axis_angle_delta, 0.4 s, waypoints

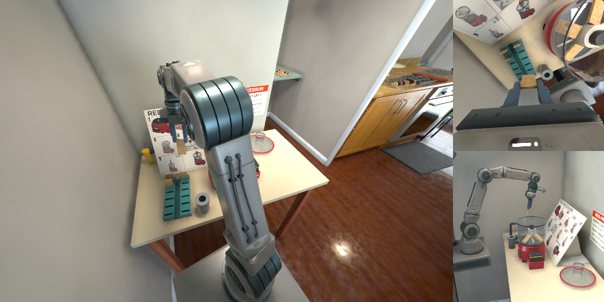R 515 41 319, -15 11 -98, -56 -83 0, 34. Base. Camera -2 110 684, 66 -36 -66, -48 -88 0

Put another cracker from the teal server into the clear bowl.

position: -6.4 -12.4 3.6; rotation: 0.33 0.36 -0.87 14.2; gripper: 3.2
